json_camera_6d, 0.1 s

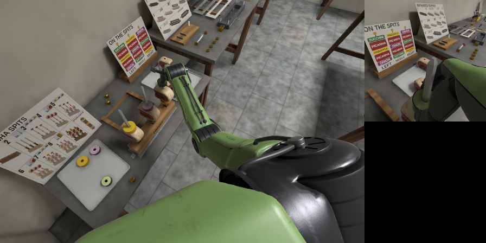R -104 -206 817, -43 37 82, 17 -86 48, 40, tips 15 20 124, 23 75 125, 6 76 125, -10 43 55. Base. Camera 894, 0 -50 -87
{"arm": {"position": [-0.104, -0.206, 0.817], "rotation": [-0.885, -0.348, -0.309, 0.170, -0.860, 0.480], "gripper": 0.040, "thumb": [0.015, 0.020, 0.124], "index": [0.023, 0.075, 0.125], "middle": [0.006, 0.076, 0.125], "ring": [-0.010, 0.043, 0.055]}, "base": [0.000, 0.000, 0.000]}

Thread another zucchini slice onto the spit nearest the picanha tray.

{"arm": {"position": [-0.103, -0.190, 0.845], "rotation": [-0.886, -0.345, -0.311, 0.167, -0.862, 0.479], "gripper": 0.025, "thumb": [0.015, 0.029, 0.123], "index": [0.023, 0.071, 0.125], "middle": [0.006, 0.071, 0.124], "ring": [-0.010, 0.043, 0.056]}, "base": [0.000, 0.000, 0.000]}
